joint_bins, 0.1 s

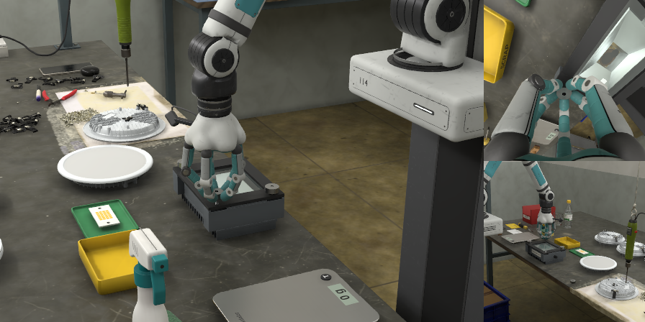R joints 0 29 119 0 32 -154, 514 -2 98, -1 0 -100, -89 46 1, 21, tips 0 -19 146, 17 -5 146, 10 15 146, -11 15 147, -18 -6 146. Torso joints 677. Camera 1080 1187 716, -42 -82 -39, -89 46 0

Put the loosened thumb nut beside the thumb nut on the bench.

130 125 131 128 127 134 9 128 128 128 128 128 128 128 128 128 128 128 128 128 128 128 128
